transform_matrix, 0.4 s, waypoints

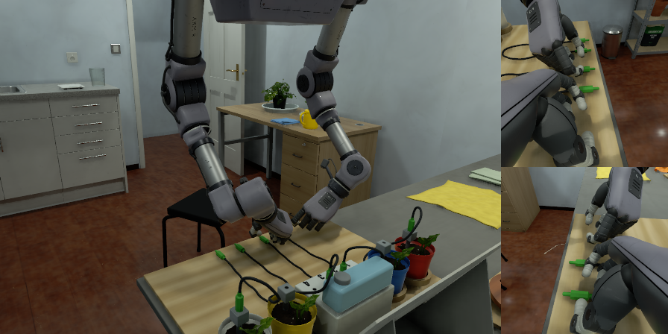R 13 -22 34, -52 0 -85, 22 97 -13, 19, tips 15 23 109, 23 70 109, 5 43 74, -11 40 66, -27 38 59. L 14 111 34, -51 0 -86, -23 97 13, 18, tips 15 -23 108, 23 -70 109, 5 -43 74, -11 -40 66, -27 -38 59. Base. Camera 723 -581 541, -77 55 -32, 57 82 1
right matrix: -0.825 0.224 -0.519 0.013 0.261 0.965 0.001 -0.022 0.502 -0.134 -0.855 0.034; gripper: 0.019; thumb: 0.015 0.023 0.109; index: 0.023 0.070 0.109; middle: 0.005 0.043 0.074; ring: -0.011 0.040 0.066; little: -0.027 0.038 0.059
left matrix: -0.829 -0.226 -0.512 0.014 -0.262 0.965 -0.001 0.111 0.495 0.133 -0.859 0.034; gripper: 0.018; thumb: 0.015 -0.023 0.108; index: 0.023 -0.070 0.109; middle: 0.005 -0.043 0.074; ring: -0.011 -0.040 0.066; little: -0.027 -0.038 0.059
base: 0.000 0.000 0.000

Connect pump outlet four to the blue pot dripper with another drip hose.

right matrix: -0.825 0.224 -0.519 0.013 0.261 0.965 0.001 -0.023 0.502 -0.135 -0.855 0.027; gripper: 0.016; thumb: 0.015 0.026 0.109; index: 0.023 0.068 0.110; middle: 0.005 0.043 0.073; ring: -0.012 0.040 0.065
left gripper: 0.019; index: 0.023 -0.069 0.109
